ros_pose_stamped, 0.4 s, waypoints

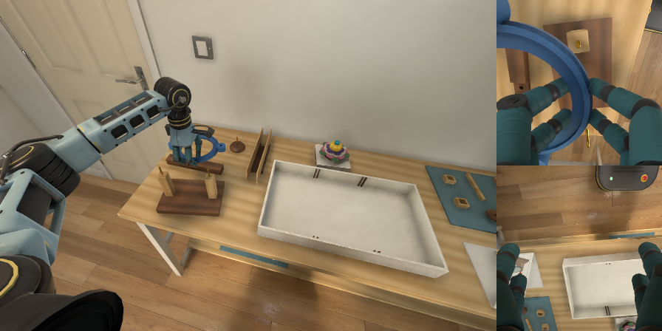R 308 -360 370, 0 0 -100, 0 100 0, 112, tips 19 -66 131, 19 66 131, -19 66 131, -19 -66 131. L 519 366 216, 0 0 -100, -98 -18 0, 13, tips 19 14 130, 19 -15 131, -19 -14 130, -19 15 130. Base. Head 20 46. Camera 130 27 681, 65 24 -72, 34 -94 0
right_pose: {position: {x: 0.3085, y: -0.3604, z: 0.3701}, orientation: {x: 0.000, y: -1.000, z: -0.001, w: 0.001}}
right_gripper: {position: 0.1117}
right_thumb: {thumb_x: 0.0186, thumb_y: -0.0658, thumb_z: 0.1312}
right_index: {index_x: 0.0186, index_y: 0.0657, index_z: 0.1312}
right_middle: {middle_x: -0.0186, middle_y: 0.0657, middle_z: 0.1312}
right_ring: {ring_x: -0.0186, ring_y: -0.0657, ring_z: 0.1312}
left_pose: {position: {x: 0.5188, y: 0.3657, z: 0.2160}, orientation: {x: -0.766, y: 0.642, z: -0.001, w: 0.001}}
left_gripper: {position: 0.0125}
left_thumb: {thumb_x: 0.0186, thumb_y: 0.0142, thumb_z: 0.1296}
left_index: {index_x: 0.0186, index_y: -0.0145, index_z: 0.1310}
left_middle: {middle_x: -0.0186, middle_y: -0.0142, middle_z: 0.1304}
left_ring: {ring_x: -0.0186, ring_y: 0.0151, ring_z: 0.1303}
base: {forward: 0.0000, left: 0.0000, turn_left: 0.000}
head: {pan: 0.350, tilt: 0.798}

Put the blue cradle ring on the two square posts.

right_pose: {position: {x: 0.3078, y: -0.3600, z: 0.3705}, orientation: {x: 0.000, y: -1.000, z: 0.000, w: 0.001}}
left_pose: {position: {x: 0.4544, y: 0.3833, z: 0.1952}, orientation: {x: -0.770, y: 0.638, z: -0.005, w: 0.011}}
left_gripper: {position: 0.0000}
left_thumb: {thumb_x: 0.0182, thumb_y: -0.0130, thumb_z: 0.1146}
left_index: {index_x: 0.0196, index_y: 0.0284, index_z: 0.0980}
left_middle: {middle_x: -0.0176, middle_y: 0.0268, middle_z: 0.0985}
left_ring: {ring_x: -0.0176, ring_y: -0.0260, ring_z: 0.1003}
base: {forward: -0.0002, left: 0.0001, turn_left: 0.000}
head: {pan: 0.348, tilt: 0.799}
